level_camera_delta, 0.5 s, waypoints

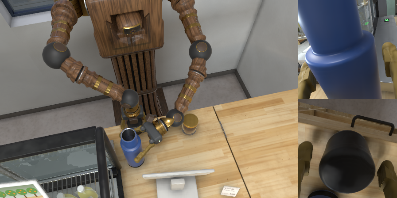R -114 975 495, 0 100 0, 99 0 16, 100. L -118 863 341, -84 6 -54, -54 0 84, 100. Camera 1929, -5 84 54, 100 5 0

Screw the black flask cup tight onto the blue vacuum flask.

R500499500500500500460 L500499500500500500460
